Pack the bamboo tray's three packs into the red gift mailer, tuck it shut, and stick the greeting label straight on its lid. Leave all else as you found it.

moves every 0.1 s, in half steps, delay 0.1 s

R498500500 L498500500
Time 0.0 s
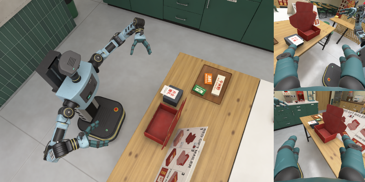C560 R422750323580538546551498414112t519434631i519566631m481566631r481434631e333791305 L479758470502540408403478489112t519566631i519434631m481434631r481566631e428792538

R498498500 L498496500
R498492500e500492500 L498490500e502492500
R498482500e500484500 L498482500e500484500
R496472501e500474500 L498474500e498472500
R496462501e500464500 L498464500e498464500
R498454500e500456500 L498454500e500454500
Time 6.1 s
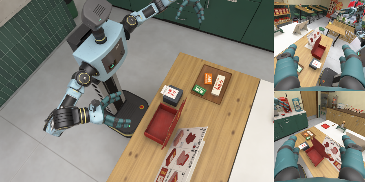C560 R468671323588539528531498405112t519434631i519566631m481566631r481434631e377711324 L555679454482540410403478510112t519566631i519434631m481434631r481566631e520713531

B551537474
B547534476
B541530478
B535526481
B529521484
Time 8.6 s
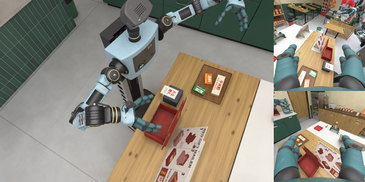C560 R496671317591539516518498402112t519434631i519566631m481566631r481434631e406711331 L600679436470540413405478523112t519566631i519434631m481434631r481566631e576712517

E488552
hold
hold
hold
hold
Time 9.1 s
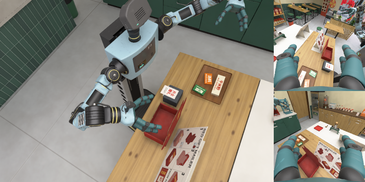C560 R496671317591539516518498402112t519434631i519566631m481566631r481434631e406711331 L600679436470540413405478523112t519566631i519434631m481434631r481566631e576712517

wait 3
L496496498498500504500
L490486490493498511500
L484472480487496523500
L478456469478496537500
L473440460472496555500e500512497
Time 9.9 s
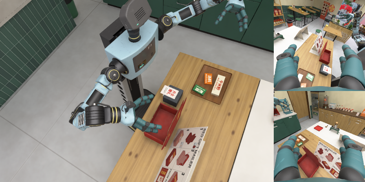C560 R496671317591539516518498402112t519434631i519566631m481566631r481434631e406711331 L598676434468533411407471523112t519566631i519434631m481434631r481566631e576713516

L471424457467496572500e500512497
L473408460465498591500e499516498
L481394466461502612500e501522494
L496388475462508632500e499526496
L519392485462518652500e498528497
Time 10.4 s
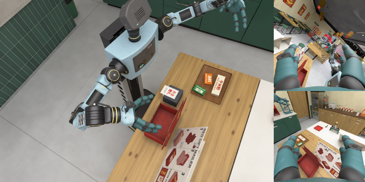C560 R496671317591539516518498402112t519434631i519566631m481566631r481434631e406711331 L593656424463487408440428534112t519566631i519434631m481434631r481566631e576716515

L548404496464526668500
L581430502466534682500
L608468501467542694500
L629520495467548704500
L634578486467548710500
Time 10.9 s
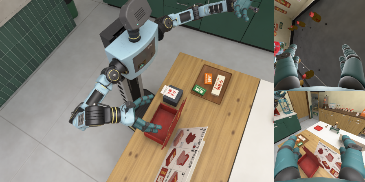C560 R496671317591539516518498402112t519434631i519566631m481566631r481434631e406711331 L608639423501436424558438553112t519566631i519434631m481434631r481566631e575721515

L625636475467546714500e489540496
L598690466472540716500e486540501
L559734461476530712500e486532501
L507766464485518708500e484532502
L456780473498504698500e484530505
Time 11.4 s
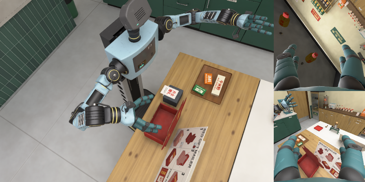C560 R496671317591539516518498402112t519434631i519566631m481566631r481434631e406711331 L633675417562477425560576527112t519566631i519434631m481434631r481566631e572730515

L409782491514494685500
L369770512531488669500
L342748533545488651500e484520505
L328714554554488630500e484520505
L328676567559490611500e485520504
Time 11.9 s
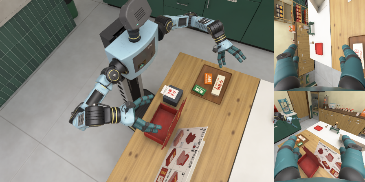C560 R496671317591539516518498402112t519434631i519566631m481566631r481434631e406711331 L609736417538564434442573537112t519566631i519434631m481434631r481566631e567738517

L340636575559492591500e488516501
L363598575555496574500e491512502
L392568567546498555500e493510498
L421542552535500538500e496506498
L454524532523502523500
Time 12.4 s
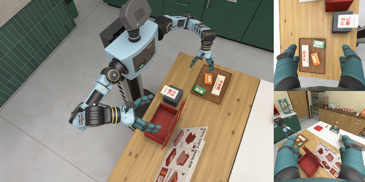C560 R496671317591538516518498402112t519434631i519566631m481566631r481434631e406711331 L577762432492594466413510548112t519566631i519434631m481434631r481566631e563742519

L480510516511502511500
hold
hold
hold
hold
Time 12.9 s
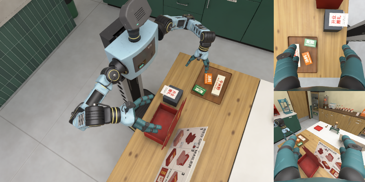C560 R496671317591538516518498402112t519434631i519566631m481566631r481434631e406711331 L573765435485595473413500549112t519566631i519434631m481434631r481566631e563742518

hold
L498498504
hold
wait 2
L512514499t500493500i500507500m500507500r500493500e505488503
L529532495t500488500i500512500m500512500r500488500e509480505
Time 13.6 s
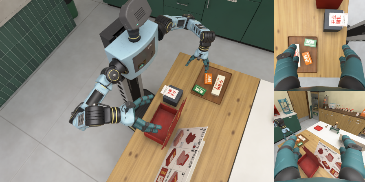C560 R496671317591538516518498402112t519434631i519566631m481566631r481434631e406711331 L573765436485595473413500549112t519566631i519434631m481434631r481566631e563742519

L551556490t500488500i500512500m500512500r500488500e510488500
L567572488t500489500i500511500m500511500r500489500e506508488
L579586484t500498500i500503500m500503500r500497500
L586594483t500489501i500518501m500518501r500482501
L588598482t500496500i500504500m500504500r500496500
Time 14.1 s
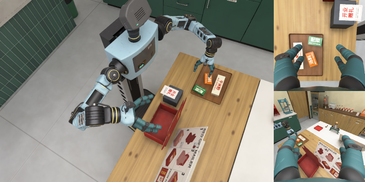C560 R496671317591538516518498402112t519434631i519566631m481566631r481434631e406711331 L586779433484595473413499549087t519551631i519448631m481448631r481552632e565742517

L589596483i500503499m500503499r500497499
L597586487t500492499i500511499m500511499r500489499
L606572493t500501499i500498499m500498499r500502499
L608552501
L603534508t500505500
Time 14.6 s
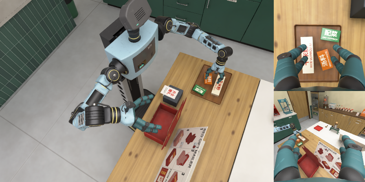C560 R496671317591539516518498402112t519434631i519566631m481566631r481434631e406711331 L607798430483595473413499550069t519543631i519458631m481458631r481542631e567749505

L584520510
L560512509
L534506504
hold
hold
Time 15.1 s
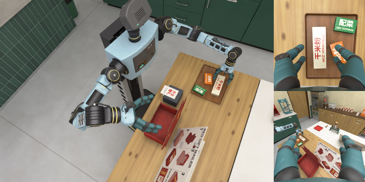C560 R496671317591539516518498402112t519434631i519566631m481566631r481434631e406711331 L622802431484595473413499549078t519547631i519453631m481453631r481547631e572748495

hold
hold
L496520501500498500500t500497500i500505500m500505500r500495500
L493544498500496500500t500489500i500518500m500518500r500482500
L490560497500494500500t500495500i500508500m500508500r500492500
L492562496499494498500t500501500i500498500m500498500r500502500
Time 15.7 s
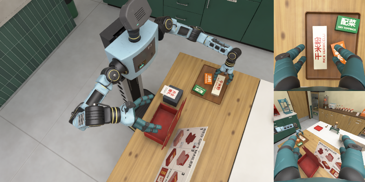C560 R496671317591538516518498402112t519434631i519566631m481566631r481434631e406711331 L622805431485595473413500548069t519544631i519458631m481458631r481542631e571749494

L492556496t500504500
L493548495
L495540497
L495536497
L497524500
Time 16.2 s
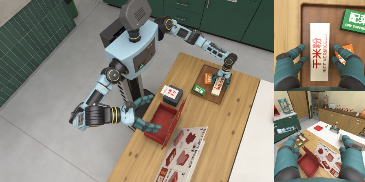C560 R496671317591539516518498402112t519434631i519566631m481566631r481434631e406711331 L621817430486595472411500546071t519544631i519457631m481457631r481543631e569752492

hold
hold
Lt500494500i500506500m500506500r500494500
Lt500488500i500512500m500512500r500488500
Lt500488500i500512500m500512500r500488500
